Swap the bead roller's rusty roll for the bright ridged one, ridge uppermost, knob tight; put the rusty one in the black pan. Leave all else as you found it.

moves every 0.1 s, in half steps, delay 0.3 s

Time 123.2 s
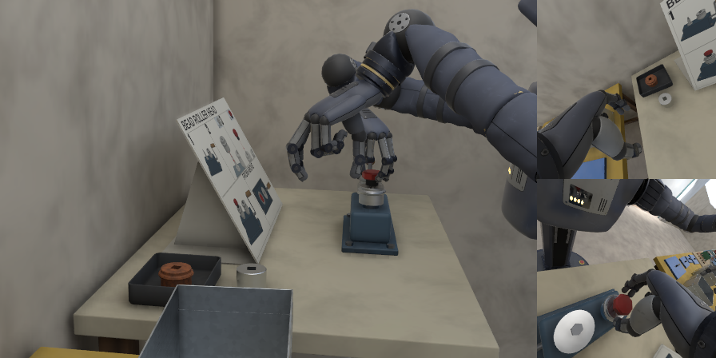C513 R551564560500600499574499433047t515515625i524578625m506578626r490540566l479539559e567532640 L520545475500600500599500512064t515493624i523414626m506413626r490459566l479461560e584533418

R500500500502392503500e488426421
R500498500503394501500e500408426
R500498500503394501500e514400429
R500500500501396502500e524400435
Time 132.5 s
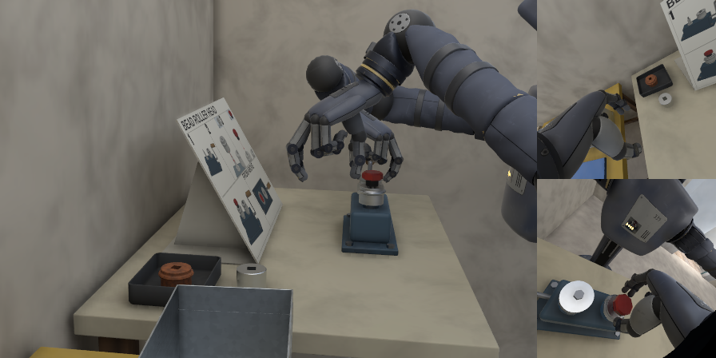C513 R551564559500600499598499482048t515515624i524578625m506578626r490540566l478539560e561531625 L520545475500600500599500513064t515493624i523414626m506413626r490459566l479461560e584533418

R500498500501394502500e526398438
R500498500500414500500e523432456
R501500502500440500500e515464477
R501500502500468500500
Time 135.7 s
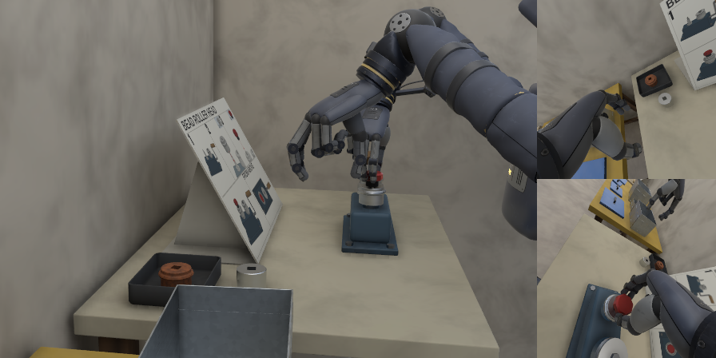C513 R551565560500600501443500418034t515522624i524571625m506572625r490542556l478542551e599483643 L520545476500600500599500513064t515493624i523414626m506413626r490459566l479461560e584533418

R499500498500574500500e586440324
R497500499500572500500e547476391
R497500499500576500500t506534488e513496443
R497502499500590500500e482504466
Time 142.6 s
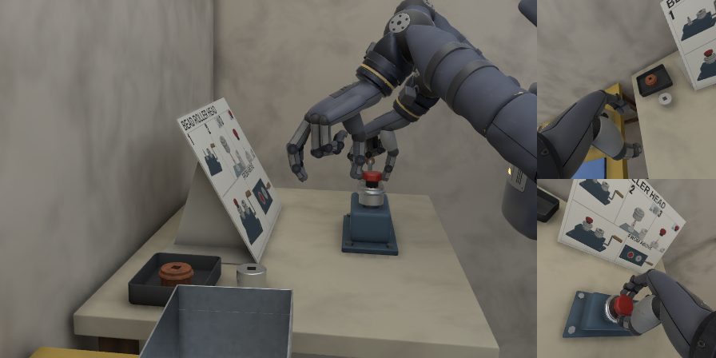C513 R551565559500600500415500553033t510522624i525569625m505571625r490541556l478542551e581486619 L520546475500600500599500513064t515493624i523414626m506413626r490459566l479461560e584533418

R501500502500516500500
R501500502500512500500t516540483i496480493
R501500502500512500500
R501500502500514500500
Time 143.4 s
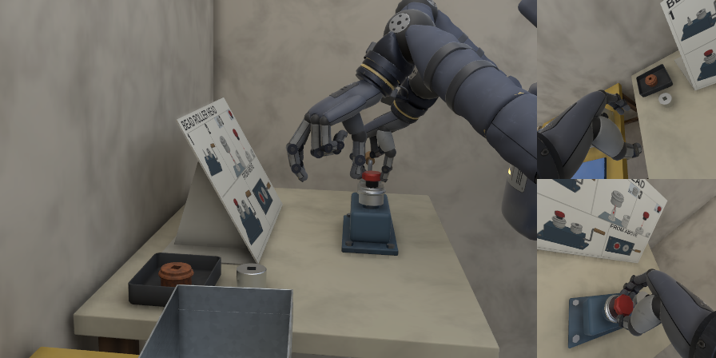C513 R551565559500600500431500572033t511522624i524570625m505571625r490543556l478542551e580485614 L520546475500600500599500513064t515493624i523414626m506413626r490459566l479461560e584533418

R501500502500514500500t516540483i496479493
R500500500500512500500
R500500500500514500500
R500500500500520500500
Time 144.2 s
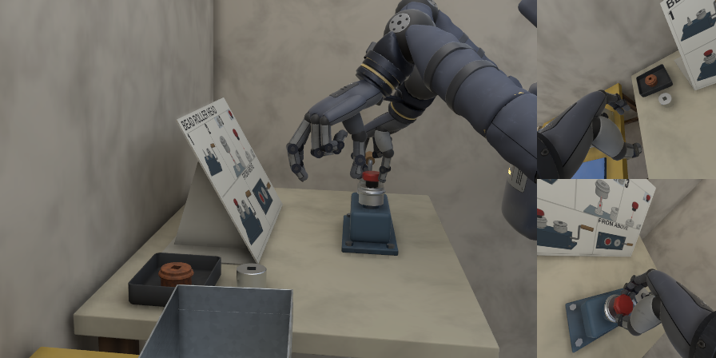C513 R551565560500600500445500583033t513522624i523570625m505571625r490543556l478542551e579485610 L520545475500600500599500513064t515493624i523414626m506413626r490459566l479461560e584533418

hold
hold
R499500498500504500500
hold
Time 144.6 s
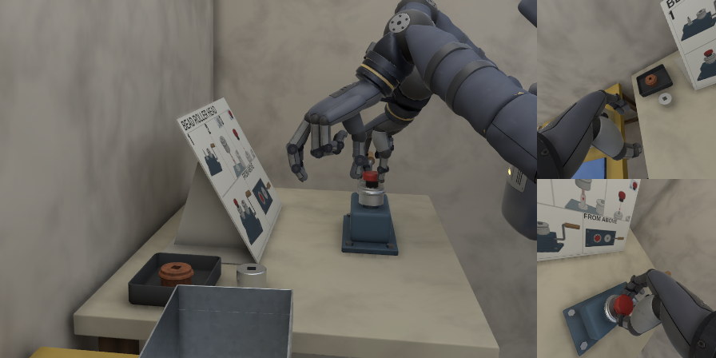C513 R551565560500600500448500586033t515522624i523570625m505570625r490543556l478542551e579485610 L520545475500600500599500512064t515493624i523414626m506413626r490459566l479461560e584533418

hold
R500500500500510500500
R499498498501518502500
R499498498501522502500
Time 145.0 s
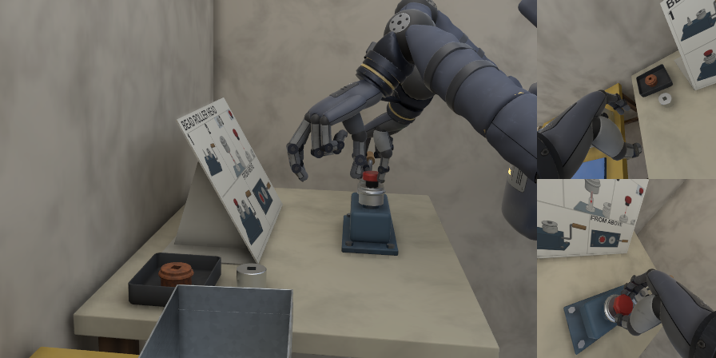C513 R551565560500600500449500586033t515522624i523570625m505570625r490543556l478542551e579486610 L520545475500600500599500513064t515493624i523414626m506413626r490459566l479461560e584533418

R500498500500522500500
hold
R502498499500508500500
hold
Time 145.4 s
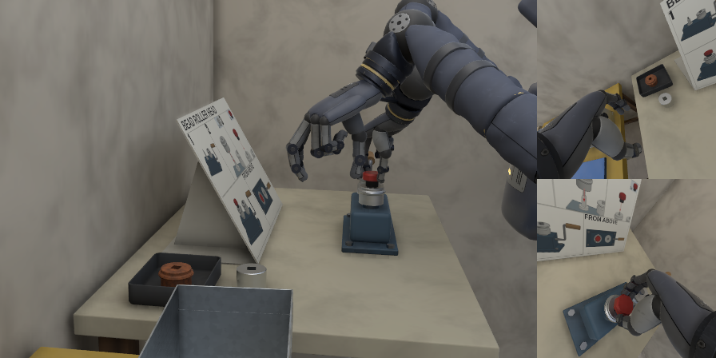C513 R551565559500600500458500591033t512522624i523570625m505571625r490543556l478542551e578486607 L520546475500600500599500513064t515493624i523414626m506413626r490459566l479461560e584533418

hold
R502498499500512500500
R502498499500520500500
R502498499500524500500
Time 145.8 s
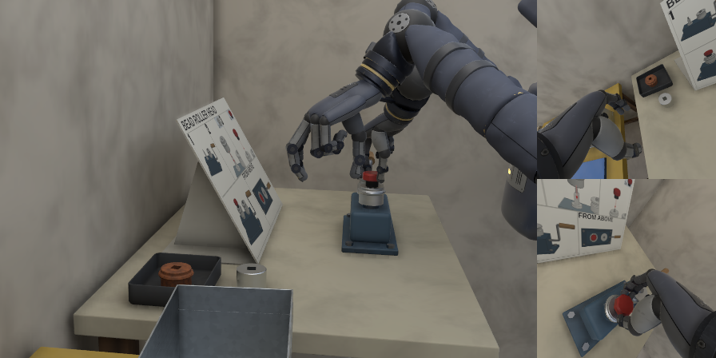C513 R551565559500600500461500592033t511522624i524570625m505571625r490543556l478542551e578486607 L520545475500600500599500513064t515493624i523414626m506413626r490459566l479461560e584533418

R503498501500522500500t518540483i497478492
R503498501502516499500
hold
R503498501500506500500
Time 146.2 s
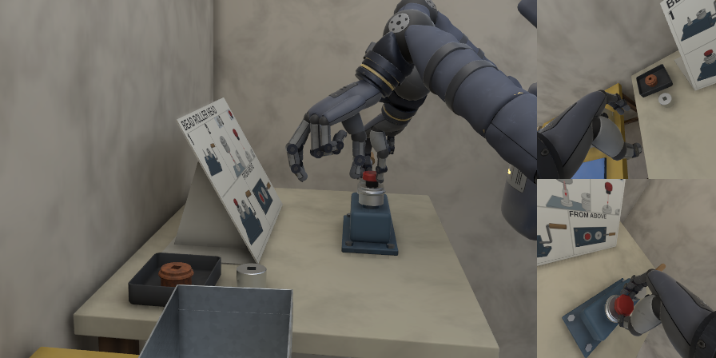C513 R551565559500600500472500596033t510523624i524570625m506572625r490543556l478542551e578486605 L520546475500600500599500513064t515493624i523414626m506413626r490459566l479461560e584533418

Rt520541483i495478493
Rt515531490i497483495m500483494
Rt506511499i499494499m500494499
Rt500499500i501501500m500501500
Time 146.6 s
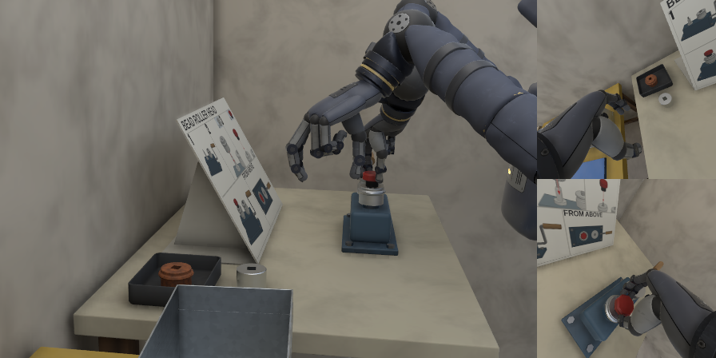C513 R550565559500600500473500596033t510522624i524569625m506572625r490543556l478542551e577486605 L520546475500600500599500513064t515493624i523414626m506413626r490459566l479461560e584533418

Rt500498500i500502500m499502500
Rt501497500i499504500m499503500
Rt501497500i499504500m500504500
Rt503490500i499511500m500509500r500498504l501498502
Rt503493500i499509500m501506500r500499504l500499503
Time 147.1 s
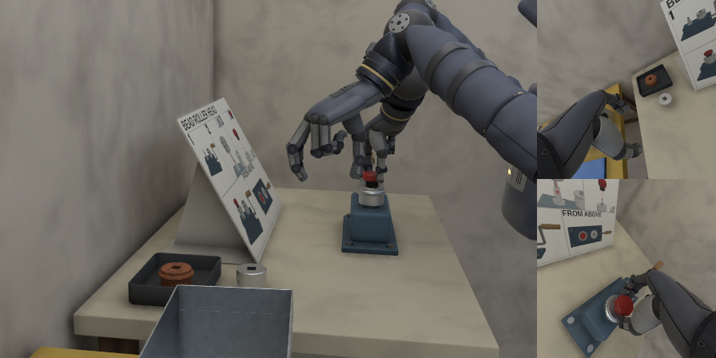C513 R551565559500600500475500597038t509520624i526572625m506574626r490543556l478542551e577486605 L520546475500600500599500513064t515493624i523414626m506413626r490459566l479461560e584533418

Rt504496500i499504500m500502499r500498507l501498506
Rl500499504
R500496500t502501500m500499500r500500504
R500476500r500500502l500500502
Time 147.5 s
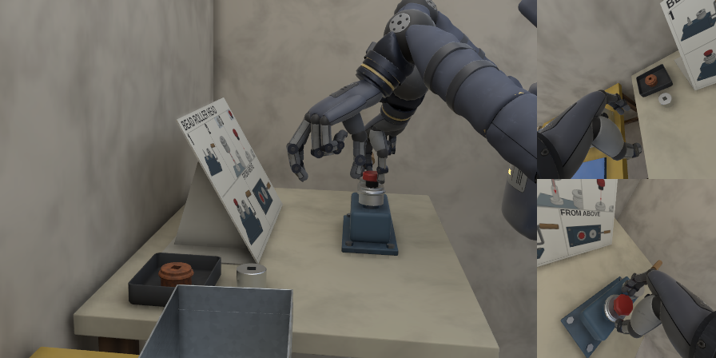C513 R551565559500600500475500597054t513512624i524582625m506581626r490541560l478540554e578486605 L520546475500600500599500513064t515493624i523414626m506413626r490459566l479461560e584533418

R501452502r500500502e525476506
R511430510500496500500e549452508
R521418520500492500500r500500502l501500501e560446523
R541426538500482500500l501500501
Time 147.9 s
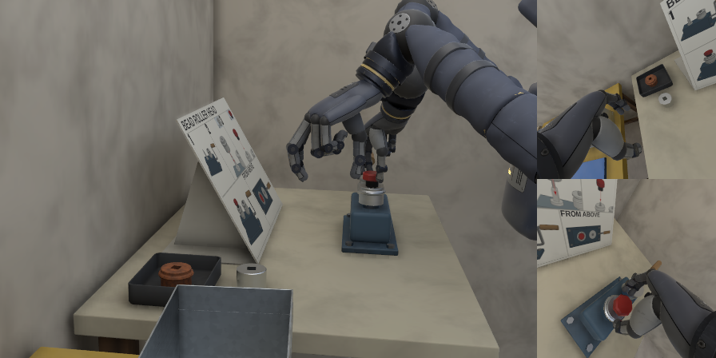C513 R551561559500600500476500597052t515513624i524580625m506580625r490541564l478539557e580484605 L520546475500600500599500513064t515493624i523414626m506413626r490459566l479461560e584533418

R557444557500474500500
R564454565500472500500
R562460561502474499500r500499500
R549470548502478499500
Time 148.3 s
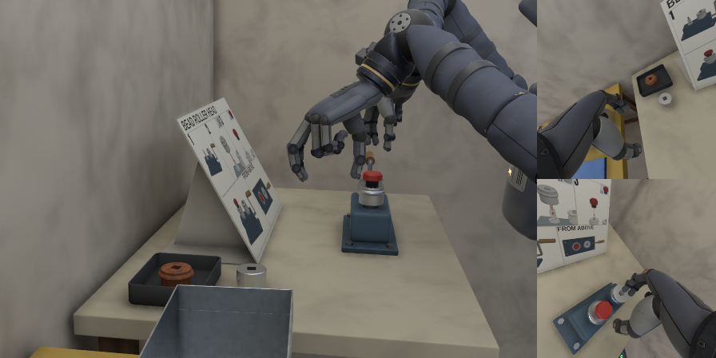C513 R557546565500600500466500594052t515513624i524580625m506580626r490541566l479539559e593475616 L520546475500600500599500513064t515493624i523414626m506413626r490459566l479461560e584533418

R533480532501486497500
R514488515501494497500
R502496503500498500500
R500500500
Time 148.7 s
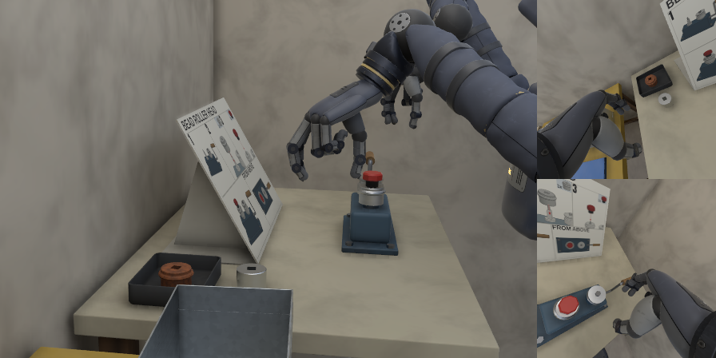C513 R570538577500600500449500586052t515513624i524580625m506580626r490540566l479539559e602474631 L520545475500600500599500512064t515493624i523414626m506413626r490459566l479461560e584533418

hold
hold
R500500500
hold
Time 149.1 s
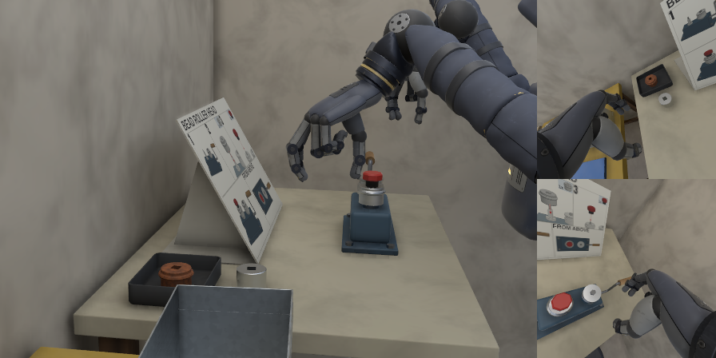C513 R570537578500600500448500586052t515513624i524580625m506580626r490540566l479539559e603474632 L520546475500600500599500513064t515493624i523414626m506413626r490459566l479461560e584533418

hold
hold
hold
hold
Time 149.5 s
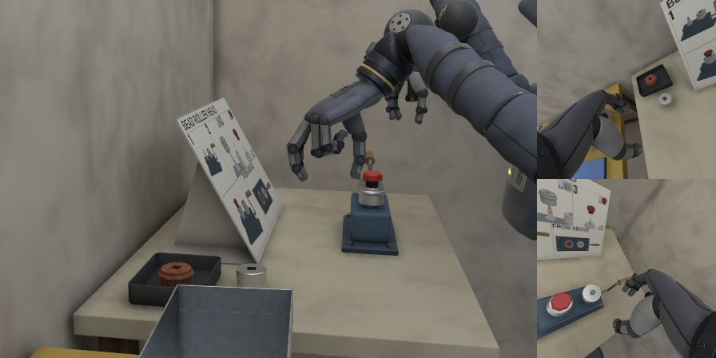C513 R570537578500600500448500586052t515513624i524580625m506580626r490540566l479539559e603474632 L520545475500600500599500513064t515493624i523414626m506413626r490459566l479461560e584533418

hold
hold
hold
hold
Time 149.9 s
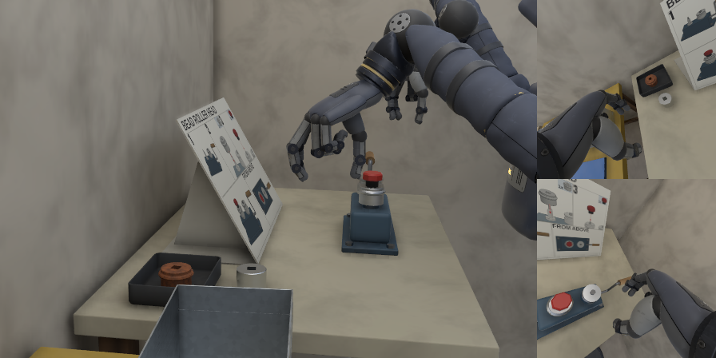C513 R570537578500600500448500586052t515513624i524580625m506580626r490540566l479539559e603474632 L520545475500600500599500513064t515493624i523414626m506413626r490459566l479461560e584533418

done
